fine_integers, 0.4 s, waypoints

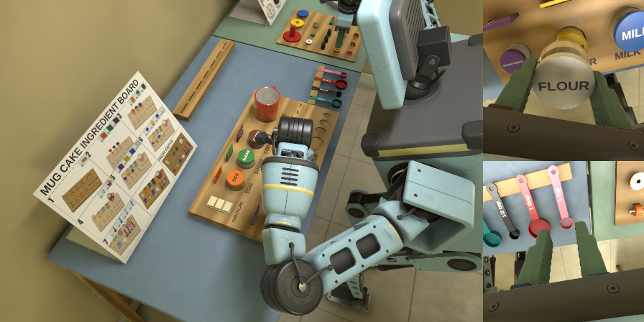R 368 -371 144, 1 0 -100, 6 -100 1, 26. L 363 238 125, -1 0 -100, -48 -88 0, 55. Base. Camera 277 747 941, 22 -54 -81, -93 -37 -1
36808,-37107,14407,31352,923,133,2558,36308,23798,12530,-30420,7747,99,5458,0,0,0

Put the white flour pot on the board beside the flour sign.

36807,-37116,14435,31361,920,146,2558,36298,9287,11992,-30926,5632,44,4465,18,15,0
